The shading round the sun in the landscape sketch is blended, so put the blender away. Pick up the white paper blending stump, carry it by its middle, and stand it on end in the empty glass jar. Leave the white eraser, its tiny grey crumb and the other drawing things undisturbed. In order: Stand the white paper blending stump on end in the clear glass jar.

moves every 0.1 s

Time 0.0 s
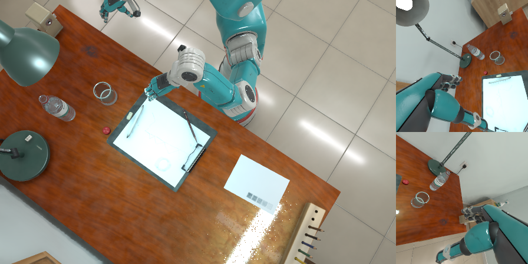C579 R438706380500600500402500482063t510492581i514569582m503570583r492570580l481569568e482700420 L474697321500600501598500518063t510508581i514431582m503430583r492430580l481431568e526701316

R502500502 L501499502
Lm500501500
Li499500500m500513499r500507501l500501501
Li497500500m500529490r500528496l501516505
Li497500500m501536475r501541478l504536497
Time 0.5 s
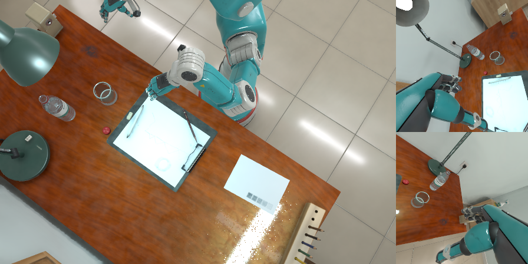C579 R438706380500600500402500482063t510492581i514569582m503570583r492570580l481569568e482700419 L474697321500600501598500518059t510508581i513431582m503446580r492441581l482436570e526701316

Li497500500m501526472r502533465l505540478
Lm501511480r501514472l503524470
Ll501506476
Lm500501496r500500497l500500491
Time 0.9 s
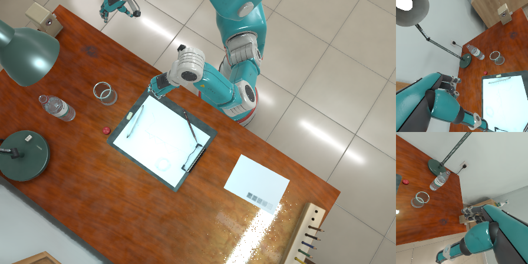C579 R438706380500600500402500482063t510492581i514569582m503570583r492570580l481569568e482700419 L474697321500600501598500518047t510508581i510431582m504471552r493474547l486475543e526701316

L501500501t500499500i500501500m500500497r500500497l500499496
L498505502498502501500t500486501i500512501l500500498
L492512503495504501500t500486501i500514501
L484522504491506502500t500487500i500513500
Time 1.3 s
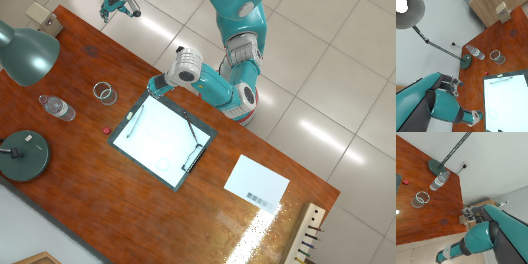C579 R438705380500600500402500482063t510492581i514569582m503570583r492570580l481569568e482700419 L471701322499600496599502514028t510496582i510443583m504471549r493474544l486474539e526702315

L478532504489508503500t500491500i500511500
L476540505488509503500t500492500i500511500
L477544505489509503500t500493500i500505500
L478546505489509503500t500493500i500505500
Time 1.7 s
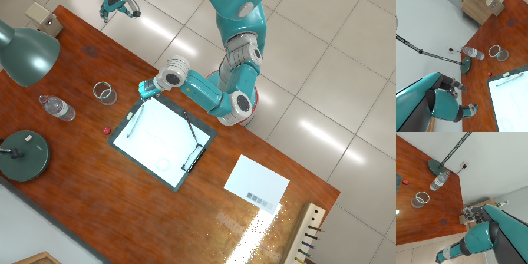C579 R438706380500600500402500482063t510492581i514569582m503570583r492570580l481569568e482700419 L462715322494598481600507502015t510487582i510453583m504471549r493474544l486474539e524709311

L478547504490509503500t501491498i502513497m500500499r500500499
L479547504490508503500t500497500i500503500m501500500e493513497
L480548504490507503500t501486496i502513496m500500499
L481548504490508503500t499502501i499495501m500500501
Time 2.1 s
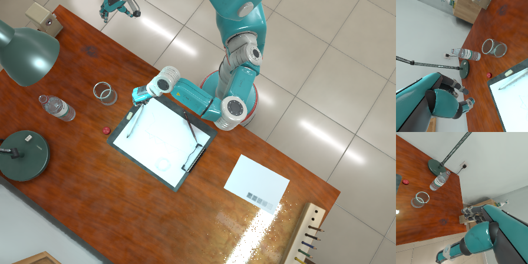C579 R438705380500600500402500482063t510492581i514569582m503570583r492570580l481569568e482700419 L451738323486593466599510488000t511476581i512464581m504471548r493474543l486475539e522716310

L481549504490508502500
L482549504490508502500
L483549504490508503500t500503500
L485549504490508503500e480516506
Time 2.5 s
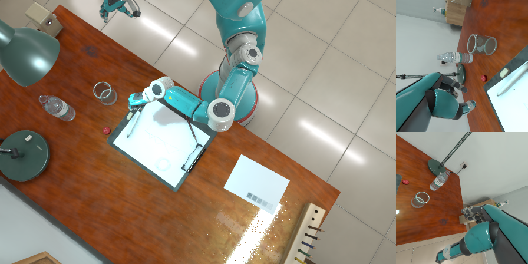C579 R438706380500600500402500482063t510492581i514569582m503570583r492570580l481569568e482700419 L443759324479587455596511475008t510482582i510457583m504471550r493474543l486475539e516722310

L486550504489509503500e480516507
L488547503488509503500
L491542503488509503500
L495533502492507503500
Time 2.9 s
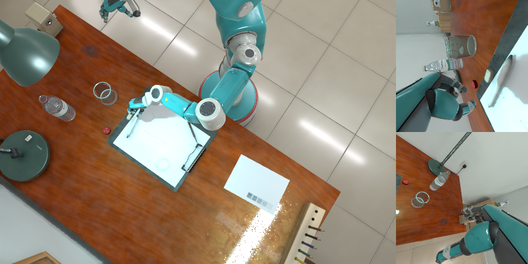C579 R438706380500600500402500482063t510492581i514569582m503570583r492570580l481569568e482700419 L437779325469577445592509461008t510482582i510456583m504471550r493474543l486475539e509730313

L498523502
L500512501
L501504501499500500500
hold
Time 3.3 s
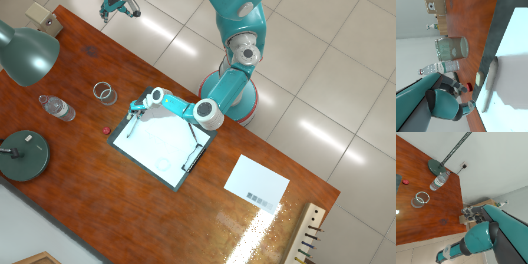C579 R438705380500600500402500482063t510492581i514569582m503570583r492570580l481569568e482700419 L437784325467576444591509459008t510482582i510456583m504471550r493474543l486475539e507734313

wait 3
L501498502
L502498502
hold
hold
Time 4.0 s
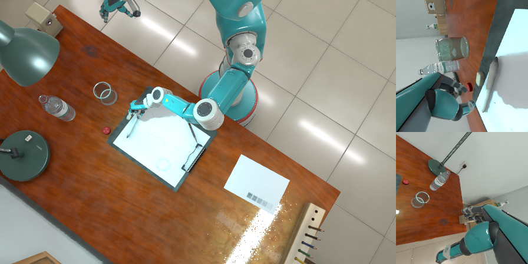C579 R438705380500600500402500482063t510492581i514569582m503570583r492570580l481569568e482700419 L437783325468576444591509460008t510482582i510456583m504471550r493474543l486475539e507734313

hold
L501500501
L500502501
L500504501
L501505500
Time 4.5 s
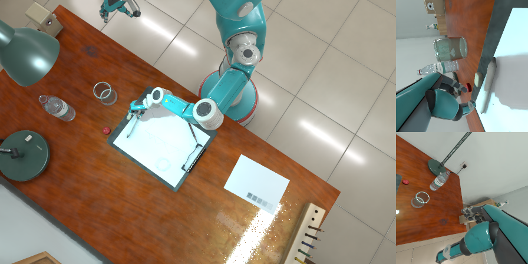C579 R438706380500600500402500482063t510492581i514569582m503570583r492570580l481569568e482700419 L437785325468576444591509460008t510482582i510456583m504471550r493474543l486475539e507735314

L501505500
L501505501
L501505501
L500505501
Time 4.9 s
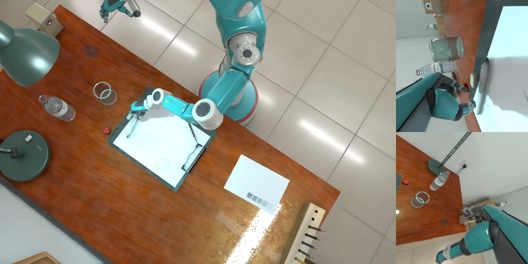C579 R438705380500600500402500482063t510492581i514569582m503570583r492570580l481569568e482700419 L437787325468576444591509459008t510482582i510456583m504471550r493474543l486475539e507736314

L500505501
L501505501
L501505501
L501504501
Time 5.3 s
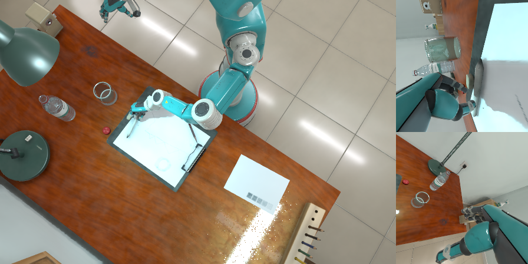C579 R438705380500600500402500482063t510492581i514569582m503570583r492570580l481569568e482700419 L436790325468576444591509459008t510482582i510456583m504471550r493474543l486475539e506738315

L501505501
L501505501
L501504501
L502503501
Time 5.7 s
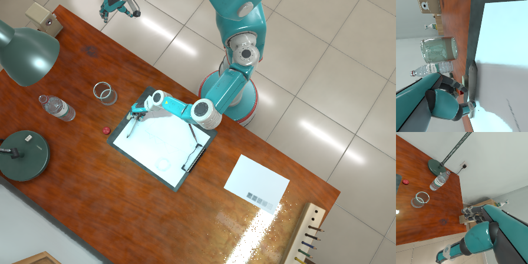C579 R438705380500600500402500482063t510492581i514569582m503570583r492570580l481569568e482700419 L436792325468576444591509459008t510482582i510456583m504471550r493474543l486475539e506739315

L502502501
hold
L501500501
L501501501
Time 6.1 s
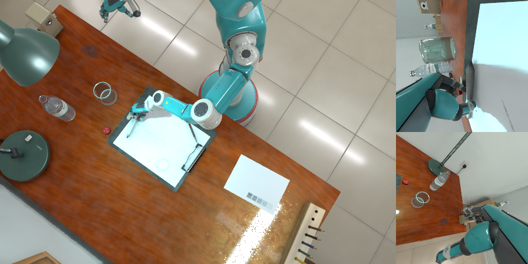C579 R438705380500600500402500482063t510492581i514569582m503570583r492570580l481569568e482700419 L436793325468576444591509460008t510482582i510456583m504471550r493474543l486475539e506740315

L501501501
L501501501
L501501501
L501502501
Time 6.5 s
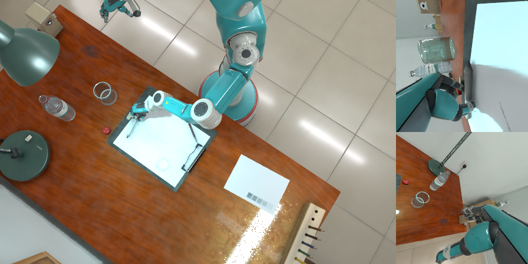C579 R438705380500600500402500482063t510492581i514569582m503570583r492570580l481569568e482700419 L436793325468576444591509460008t509482582i510456583m504471550r493474543l486475539e505740315

hold
L501499501
L501498500t503500501
hold
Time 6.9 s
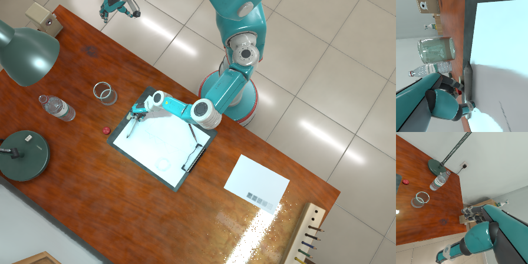C579 R438706379500600501402500482063t510492581i514569582m503570583r492570580l481569568e482700419 L436793325468576444591509460008t509482582i510456583m504471550r493474543l486475539e505740315

Lt503500501
hold
Lt503500500
L501500501
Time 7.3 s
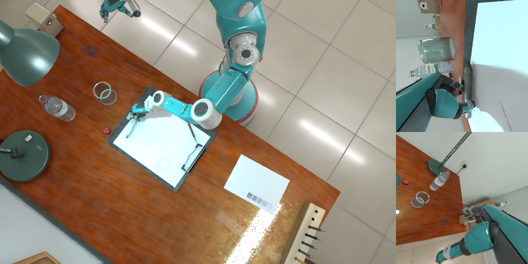C579 R438706380500600500402500482063t510492581i514569582m503570583r492570580l481569568e482700419 L436793325468576444591509460008t509482582i510456583m504471550r493474543l486475539e505740315

hold
Lt502494500i500505500
Lt501494500
Lt501494500i500505500
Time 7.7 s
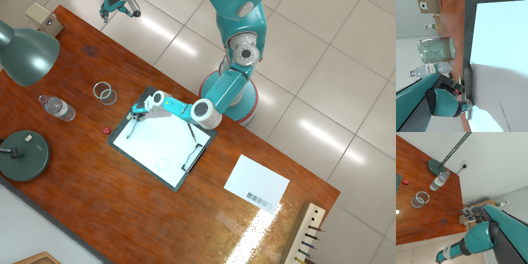C579 R438706380500600500402500482063t510492581i514569582m503570583r492570580l481569568e482700419 L437793325468576444591509460003t509479583i510460583m504471550r493474543l486475539e505740315

Lt501495500i500504500
Lt502493498i501506498m500500499
Lt502491497i501508497m500500498r500500498l501500499
L501498501t502493497i501507497l501500498
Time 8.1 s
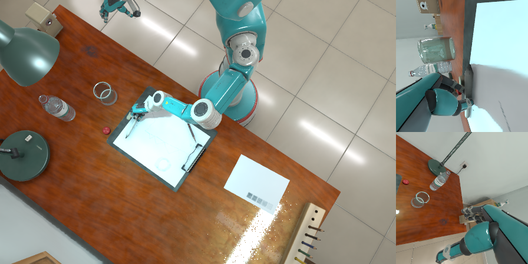C579 R438706380500600500402500482063t510492581i514569582m503570583r492570580l481569568e482700419 L436793325468576444591509460001t508477582i510461583m504471548r493474542l486475539e505740315

L501495501i501505498m500500498
L501488501t502494498m500500498r500499499
L501480501m500500498r500499499l500499499
L502475501m500500498
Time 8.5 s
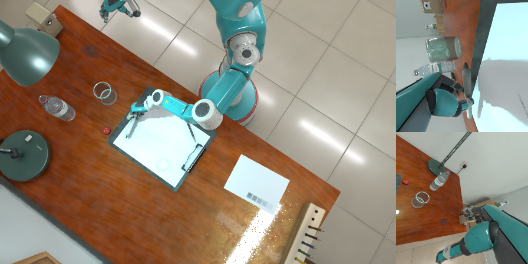C579 R438705380500600500402500482063t510492581i514569582m503570583r492570580l481569568e482700419 L436788325468576444591509460002t510477582i510460583m504471546r493473541l486474537e506738314

L502474501
L501479501
L501489501
L501496501
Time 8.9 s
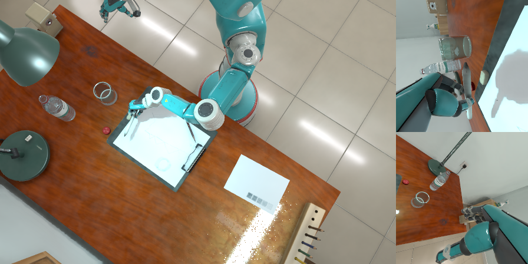C579 R438705380500600500402500482063t510492581i514569582m503570583r492570580l481569568e482700419 L437781325468576444591509459002t510477582i511460583m504471545r493473541l486474536e508734313

hold
hold
hold
hold
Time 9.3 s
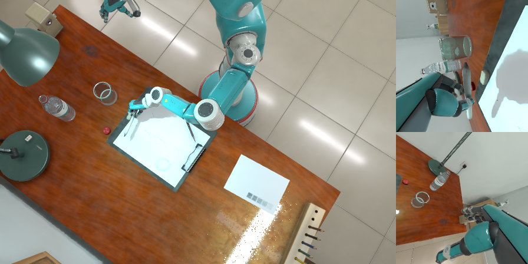C579 R438705380500600500402500482063t510492581i514569582m503570583r492570580l481569568e482700419 L436781325468576444591509459002t510477582i511460583m504471545r493473541l486474536e508734313

hold
hold
hold
hold
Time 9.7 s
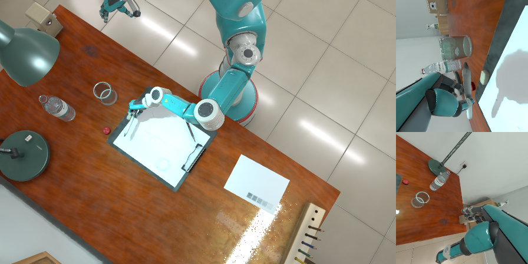C579 R438705380500600500402500482063t510492581i514569582m503570583r492570580l481569568e482700419 L436781325468576444591509459002t510477582i511460583m504471545r493473541l486474536e508734313

hold
hold
hold
Lt500494498i501506498r500500499
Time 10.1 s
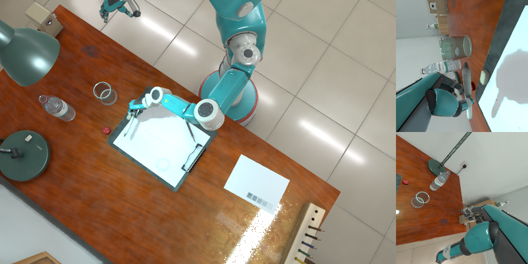C579 R438705380500600500402500482063t510492581i514569582m503570583r492570580l481569568e482700419 L436781325468576444591509459002t510477582i511460583m504471545r493473541l486474536e508734313

hold
hold
hold
hold
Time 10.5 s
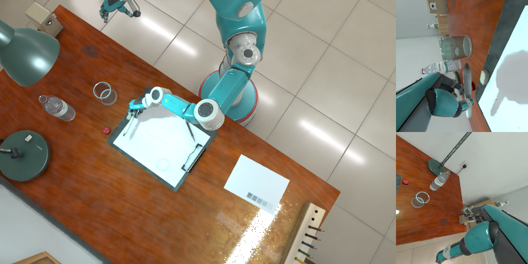C579 R438705380500600500402500482063t510492581i514569582m503570583r492570580l481569568e482700419 L436781325468576444591509459002t509478582i511461583m504471545r493473540l486474536e508734313

hold
hold
hold
hold
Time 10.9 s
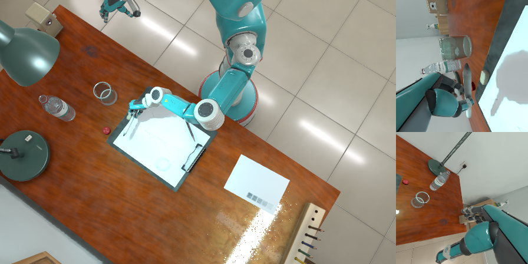C579 R438705380500600500402500482063t510492581i514569582m503570583r492570580l481569568e482700419 L436781325468576444591509459002t509478582i511461583m504471545r493473540l486474536e508734313

hold
hold
hold
hold
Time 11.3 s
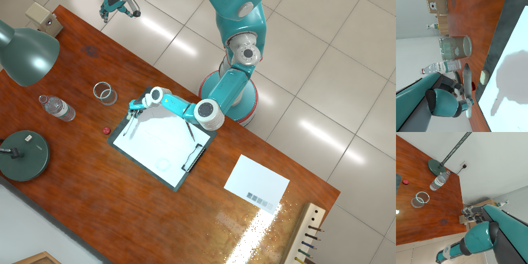C579 R438705380500600500402500482063t510492581i514569582m503570583r492570580l481569568e482700419 L436781325468576444591509459002t509478582i511461583m504471545r493473540l486474536e508734313

hold
hold
hold
hold
hold
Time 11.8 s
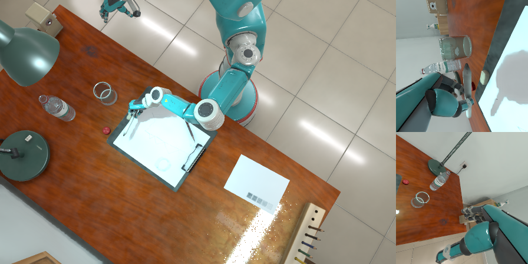C579 R438705380500600500402500482063t510492581i514569582m503570583r492570580l481569568e482700419 L436781325468576444591509459002t509478582i511461583m504471545r493473540l486474536e508734313

L500494502505497500500
L498488502509494501500
L496481503514491503500
L495477505518489504500
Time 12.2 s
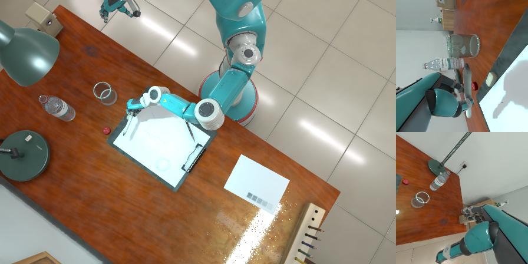C579 R438705380500600500402500482063t510492581i514569582m503570583r492570580l481569568e482700419 L436778325470581449593513466002t509478582i511461583m504471545r493473540l486474536e508732313

L492474507521487504500
L490473508522486504500e491490506
L488474509522486504500
L487475510522486504500
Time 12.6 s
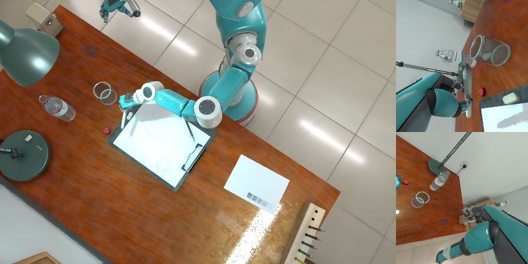C579 R438705380500600500402500482063t510492581i514569582m503570583r492570580l481569568e482700420 L431766329473592473596527494002t509478582i511461583m504471545r493473540l486474536e506729314

L486476511522486504500t502494499
L486477512522486504500
L485479513522486504500
L484481513522486505500
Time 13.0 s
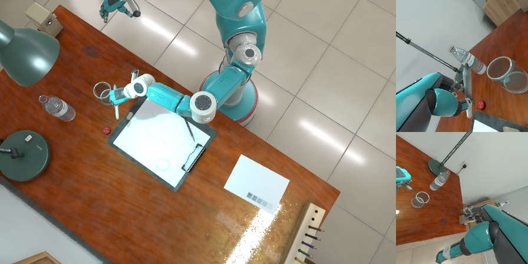C579 R438706380500600500402500482063t510492581i514569582m503570583r492570580l481569568e482700420 L424757334470595499593529523002t510478582i511461583m504471545r493473540l486474536e502727318

L484483513522486505500
L484485514522486504500
L485487514522486504500
L485489514522486504500
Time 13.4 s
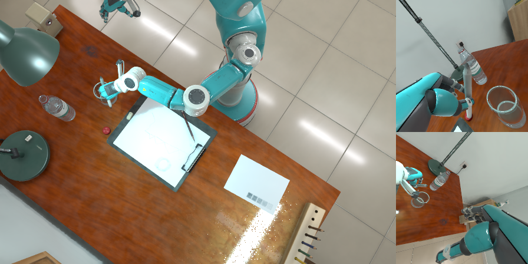C579 R438705380500600500402500482063t510492581i514569582m503570583r492570580l481569568e482700420 L416751340462590523584522550002t510478583i511461583m504471545r493473540l486474536e496727323

L485491513522486505500e485499517
L486494513521487505500e487501517
L489496511519488504500
L491499510517489503500
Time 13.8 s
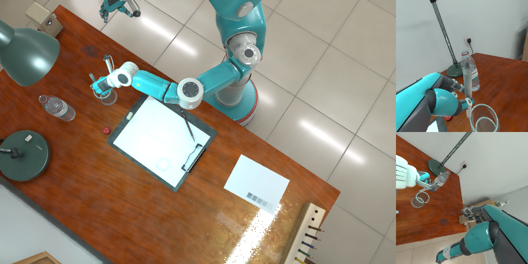C579 R438705380500600500402500482063t510492581i514569582m503570583r492570580l481569568e483700419 L410748345451577540571508570002t510478583i511461583m504471545r493473540l486474536e492728329

L494500507513492503500
L497500505508495502500
L500500503504497501500
hold
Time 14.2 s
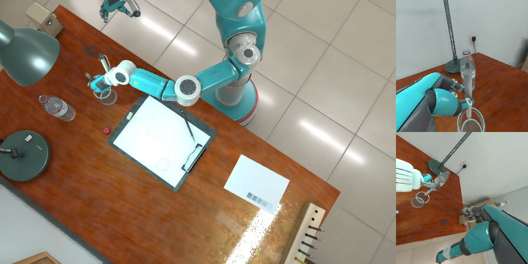C579 R438705380500600500402500482063t510492581i514569582m503570583r492570580l481569568e483700419 L407748347445570546564500577002t510478583i511461583m504471545r493473540l486474536e490729331

hold
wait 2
L503499502
L504499502t500494498
hold
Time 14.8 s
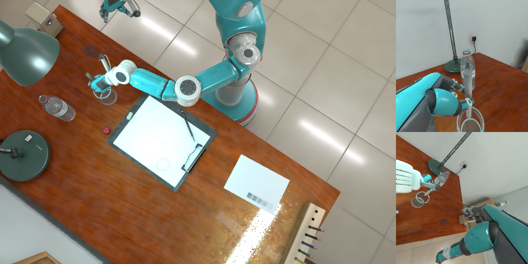C579 R438705380500600500402500482063t510492581i514569582m503570583r492570580l481569568e483700419 L407748347445570546564500577002t510478582i511461583m504471545r493473540l486474536e491729331

hold
hold
L502507501
L503515501
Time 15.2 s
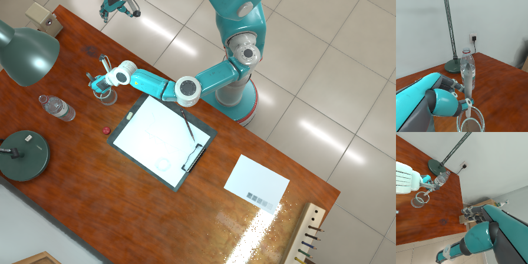C579 R438705380500600500402500482063t510492581i514569582m503570583r492570580l481569568e483700419 L407750347445570546564500577002t509478582i511461583m504471545r493473540l486474536e491729331

L503523501
L503528500
L503530500
L503529501
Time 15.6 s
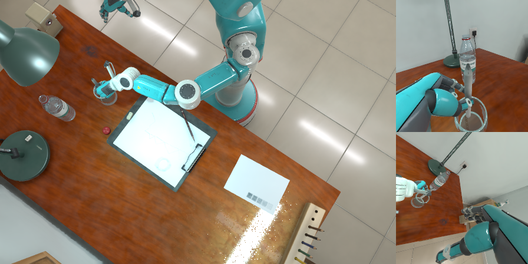C579 R438705380500600500402500482063t510492581i514569582m503570583r492570580l481569568e483700419 L407762346445570546564500577002t509478582i511461583m504471545r493473540l486474536e491735330

L502526502
L502522502
L502517502
L503512501
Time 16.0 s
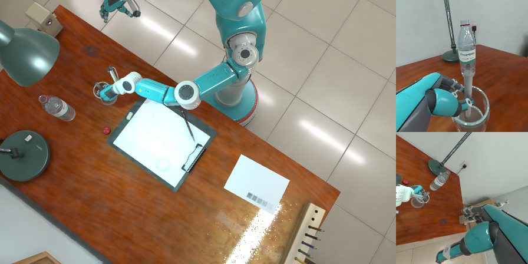C579 R438705380500600500402500482063t510492581i514569582m503570583r492570580l481569568e483700419 L407771347445570546564500577002t509478582i511461583m504471545r493473540l486474536e491740331

L503508501
L503505501
L502502502
hold
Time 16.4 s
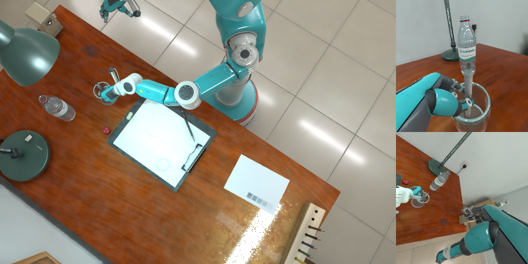C579 R438705380500600500402500482063t510492581i514569582m503570583r492570580l481569568e483700419 L407773346445570546564500577002t509478582i511461583m504471545r493473540l486474536e491742332

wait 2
Lt500497499i500502499
Lt499500500i500500501
Lt500502500i500498500
Lt500504500i500496500
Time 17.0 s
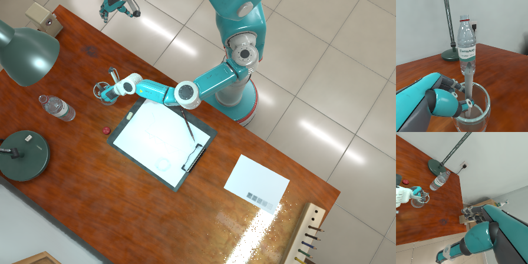C579 R438706380500600500402500482063t510492581i514569582m503570583r492570580l481569568e482700419 L407773347445570546564500577004t509479582i511459583m504471545r493473540l486474536e491742332

Lt501506500i500494500m500500501r500500501l500500501
Li499496500
Lm500500503r500500501
Lt500501500m500500503r500500501l500500501
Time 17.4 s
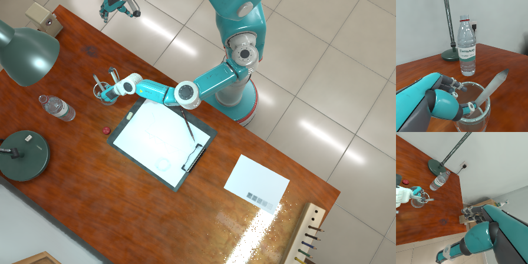C579 R438705380500600500402500482063t510492581i514569582m503570583r492570580l481569568e483700419 L407773347445570546564500577012t510484582i510455583m504471547r493473541l486474537e491742332

L504496500m500500501r500500501l500500501e498495501
L506492498m500500501r500500501l500500501
L510483495r500500501
L515474491t500499500r500500501
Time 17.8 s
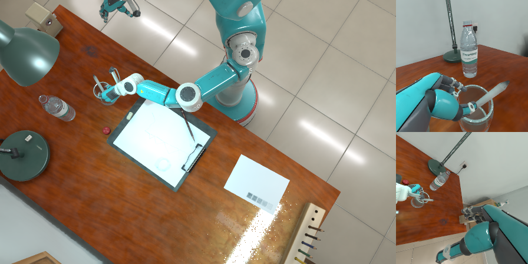C579 R438705380500600500402500482063t510492581i514569582m503570583r492570580l481569568e482700419 L410768345445570546564500577012t510485582i510455583m504471548r493473542l486474538e492739329

L519466487r500500501
L522459484l501501501
L522459484
L519464487
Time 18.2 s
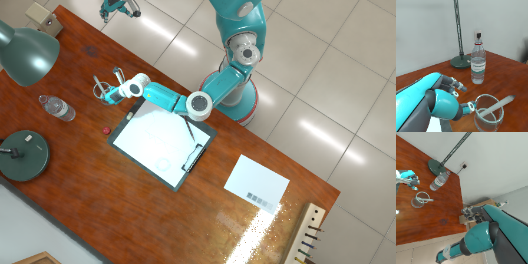C579 R438705379500600500402500482063t510492581i514569582m503570583r492570580l481569568e482700419 L418752338445570546564500577011t510484582i510454583m504471548r494473543l486474539e500732319

L514476492
L507489497
hold
hold
hold
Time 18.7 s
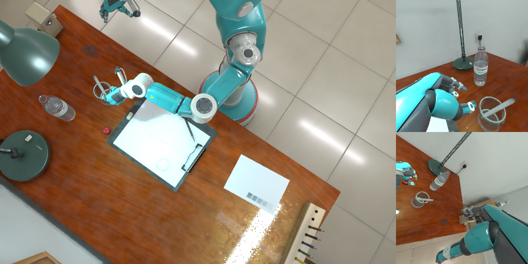C579 R438705380500600500402500482063t510492581i514569582m503570583r492570580l481569568e482700419 L420748336445570546564500577011t510484582i510455583m504471548r494473543l486474539e502730317

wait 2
L501499501
hold
L501499502
hold
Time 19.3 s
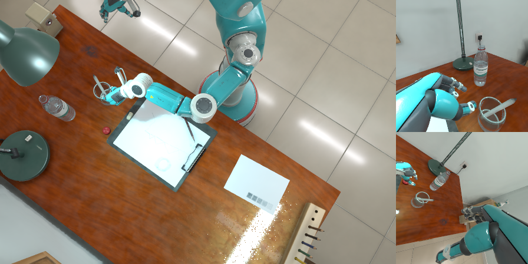C579 R438705380500600500402500482063t510492581i514569582m503570583r492570580l481569568e482700419 L420748336445570546564500577011t510484582i510454583m504471548r494473543l486474539e502730317

hold
hold
hold
hold
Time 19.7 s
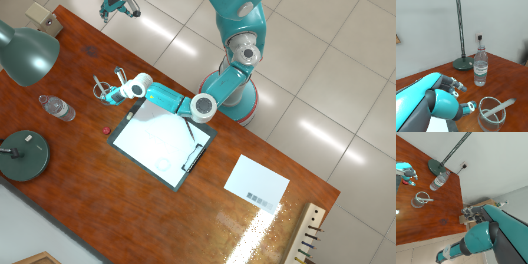C579 R438705380500600500402500482063t510492581i514569582m503570583r492570580l481569568e482700419 L420748336445570546564500577011t510484582i510455583m504471548r494473543l486474539e502730317

done
